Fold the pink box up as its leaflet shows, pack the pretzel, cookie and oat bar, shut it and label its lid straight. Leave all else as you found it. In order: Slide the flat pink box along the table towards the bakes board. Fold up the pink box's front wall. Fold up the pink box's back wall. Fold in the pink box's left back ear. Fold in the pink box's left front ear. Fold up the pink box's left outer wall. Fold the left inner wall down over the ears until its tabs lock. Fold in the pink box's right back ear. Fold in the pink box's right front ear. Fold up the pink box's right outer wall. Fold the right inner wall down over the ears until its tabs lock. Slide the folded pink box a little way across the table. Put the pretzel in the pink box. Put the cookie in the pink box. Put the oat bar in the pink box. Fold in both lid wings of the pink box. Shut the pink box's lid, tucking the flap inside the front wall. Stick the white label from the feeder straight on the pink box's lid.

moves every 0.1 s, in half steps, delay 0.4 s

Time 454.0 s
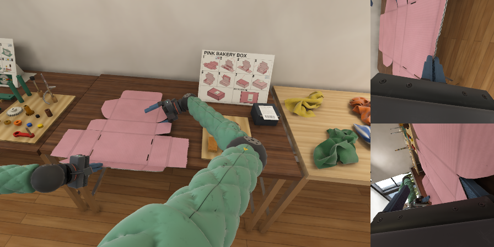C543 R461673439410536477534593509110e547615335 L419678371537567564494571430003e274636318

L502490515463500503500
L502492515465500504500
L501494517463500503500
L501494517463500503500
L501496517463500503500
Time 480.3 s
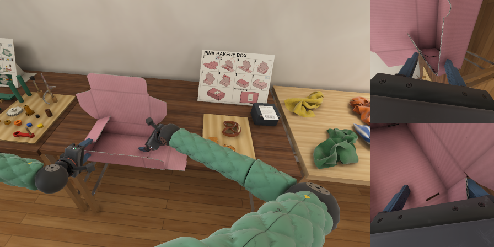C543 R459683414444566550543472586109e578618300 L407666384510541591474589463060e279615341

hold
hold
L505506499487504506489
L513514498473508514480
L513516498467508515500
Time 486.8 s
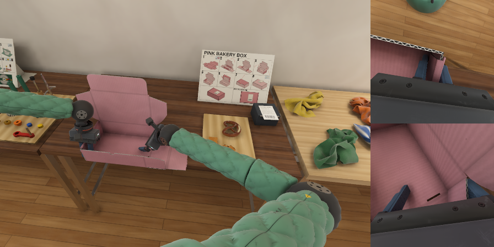C543 R459683414444566550543472586109e578617301 L396687389493595470400495509021e292586362

hold
hold
hold
hold
R506502490 L495526485488500504485
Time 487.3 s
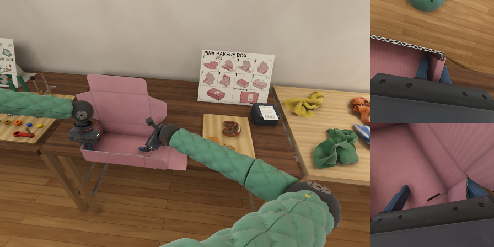C543 R459683414444566550543472586109e578617301 L396687389493595470400495508018e292585362

R513486482501504494500 L496522488491500504500
R521480477496510502500 L493520489
R528480473488514512500 Le524510510
R532482470483518516500
R531484472481518516500
R528488473480518518500
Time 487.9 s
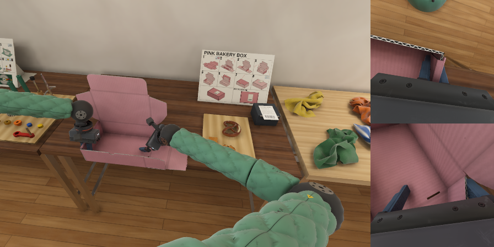C543 R461682412445567550544472585110e579616299 L396687389495595470400497509009e291586362

R523486477482518517487
R507490476488516509500
R488494477492512498466
R477494484494510494500
R475494492494510494474
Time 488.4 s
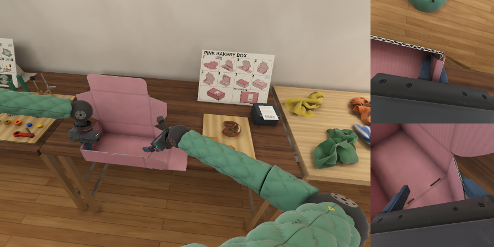C543 R469677405443566548561495579110e587613289 L396687389495595470401498510009e291585362

R472494499494512494500
R468496506494512494500
R460496508494510494500
R453494509494510494500
R451496515494510494500
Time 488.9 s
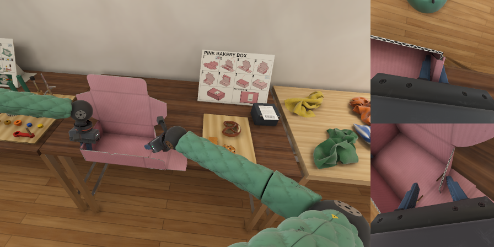C543 R467676401448570549569500573052e586616288 L396687389495595469401498510009e291585362

R452496522494510494500
R458498531494510494500
R465500535494510494500e451514554
R473500537494510494500
R482498538494510494500
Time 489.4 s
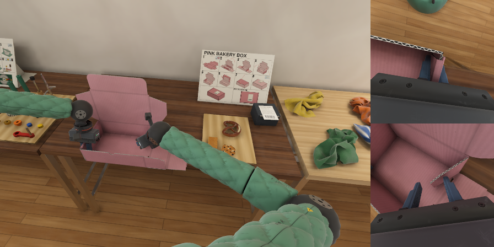C543 R456675404457575550576500565050e577623296 L396687389495595469400498509009e291585362

R488498523495506497500
hold
hold
hold
hold
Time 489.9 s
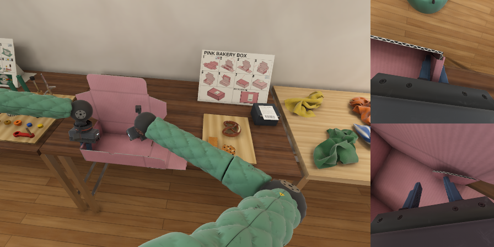C543 R448675414467581549582500557050e565627309 L396687389495595469400498509009e291585362

hold
R500500500
hold
R500500500
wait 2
R512468479
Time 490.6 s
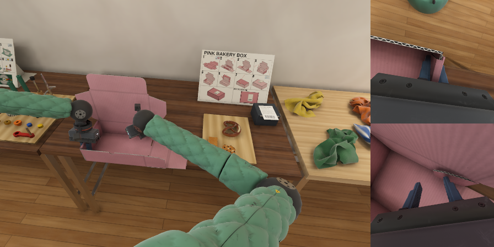C543 R448675415467581548582500557050e564627310 L396687389496595469400498508009e291585362

R528440458500502500486
R545442441502502501500
R556468431502502501472
R564476426
R562476425502502501487e562464437
R557478425502504501500e558462435
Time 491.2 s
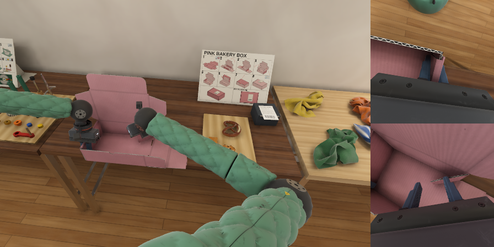C543 R452667409467581549583500556050e569624307 L396687389496595469400498508009e291585362

R555482421500504500491
R545490415500502500500
R533500410502502501500
R524516414
R516534423500504500500
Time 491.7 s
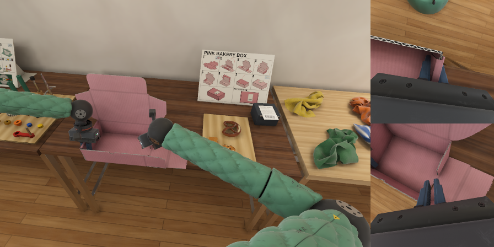C543 R468661389468580551584500553000e586615288 L396687389496595469400498508009e291585362

R505562456500504500500
R495580492e487534494
R500554523e486522515
R510516541
R509494547498498499500
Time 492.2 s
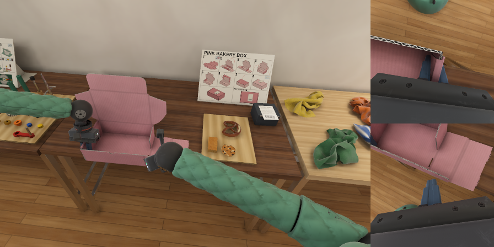C543 R476666367469579553586500551000e596609269 L396687389496595468400498508009e291585362

R499492548497494498500
R490494548497494498500
R485494544497494498500
R477494538497494498500
R470494533498496496500
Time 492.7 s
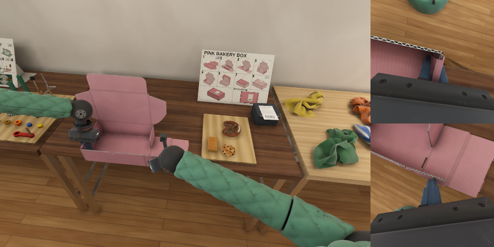C543 R477675376468580552585500552000e594613271 L396687389496595468400498508009e291585362

R463494527498496496500
R459496522497494498500
R451496515497494498500
R449496507497496498500
R448498497498496496500e468516541
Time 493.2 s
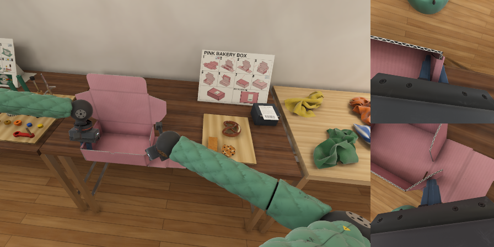C543 R471674387468582547582500557000e587616284 L396686389496595468400498508009e291585362

R447498487498494496500
R455500482497494498500
R461500479497494498500
R469500474495494497500
R472500473497494498500
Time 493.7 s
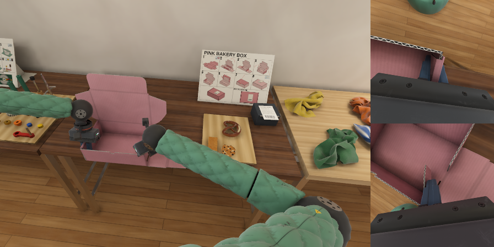C543 R459674389468584543580500560000e581620293 L396686389496595468400498508009e291585362

R480500479
hold
hold
hold
R497458498
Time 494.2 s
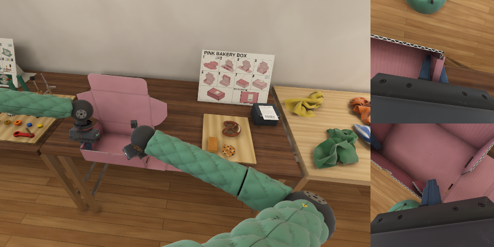C543 R451675384467586539576500565000e577623297 L396686389494595469401498512009e291585362

R499424497501500498500
R524440487510500487500
R547476473519500476510
R557490467523500470507
R560494466524500468508e528482473
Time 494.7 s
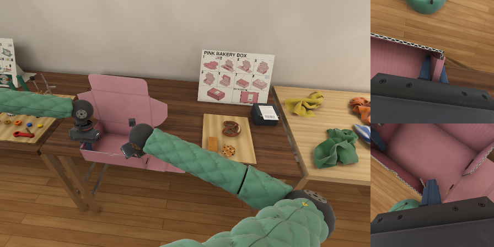C543 R450669384467586539576500565000e577622298 L396686389494595468401498511009e291585362

R560494466525498471500e528480470
R557494467525498471505e525484466
R557500467523500470500
R556510469523500470500
R552522473523500470500
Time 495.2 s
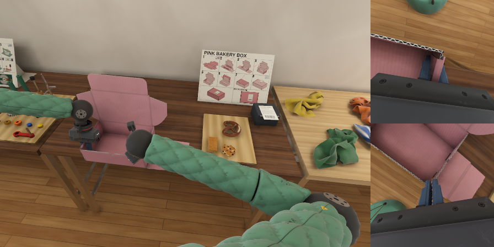C543 R464663376487583554572470562004e583616293 L396686389495595469401498510009e291585362

R547532477523500470504
R542540481525498471500
R537544485525498471500
R535546484523500470500e495522485
R535544484523500470504e493522489
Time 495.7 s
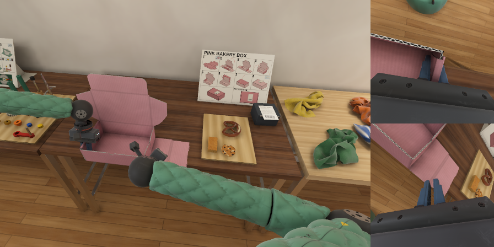C543 R479666368508570571559439553012e590614282 L396686389495595468401498510009e291585362

R534544486526500469500e494522487
R534544486525500471500
R534544486525498471500
R533548488524498468504
R527546498523500470500
